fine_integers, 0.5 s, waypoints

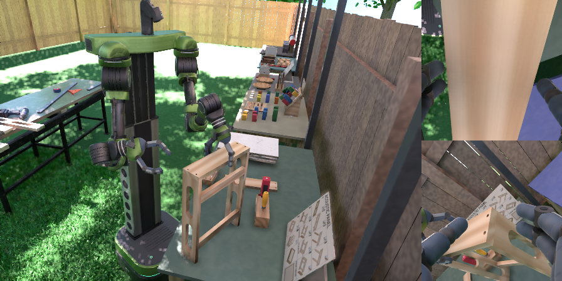R 583 -346 1314, 87 43 -23, 19 -74 -65, 54, tips 0 -36 145, 12 35 146, -12 35 146. L 642 -94 1254, -1 1 -100, 100 3 -1, 104, tips 0 61 145, 12 -60 147, -12 -60 147. Base. Camera 1295 -893 1867, -59 67 -46, 73 68 6
58313,-34557,131405,-20190,2771,-13366,5440,0,-3627,14493,1151,3527,14625,-1152,3520,14639,64195,-9416,125358,-21785,-22502,-3,10424,0,6090,14502,1152,-6047,14679,-1151,-6042,14672,0,0,0

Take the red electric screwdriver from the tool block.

58303,-34565,131414,-20187,2771,-13367,5497,0,-3588,14499,1151,3560,14630,-1151,3553,14643,64916,-8956,128359,-21671,-22582,2,10384,0,6079,14563,1152,-6017,14670,-1151,-6012,14662,4,-3,1
